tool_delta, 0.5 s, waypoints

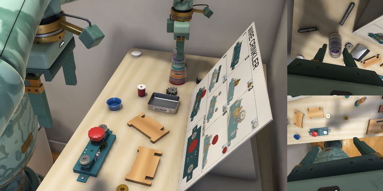R -154 327 433, 0 100 0, -15 0 -99, 110. L 112 507 918, 0 100 0, -6 0 -100, 51. Base. Camera 622, -1 60 80, 100 2 0

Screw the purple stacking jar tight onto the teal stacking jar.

R500500500 L500500500500499389460 B500500500
